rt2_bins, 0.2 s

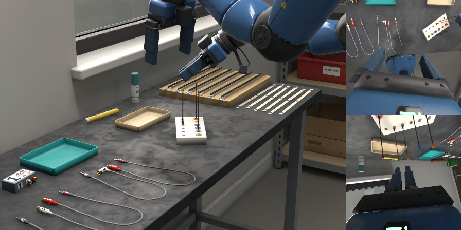R 606 -339 164, 72 28 -63, -37 93 0, 14. L 542 -71 288, 14 -11 -98, -39 -92 5, 94. Camera 62 1073 582, 36 -87 -33, -93 -38 0

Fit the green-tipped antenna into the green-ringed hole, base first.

0 133 125 125 128 128 128 218 128 128 128 128 128 128 0
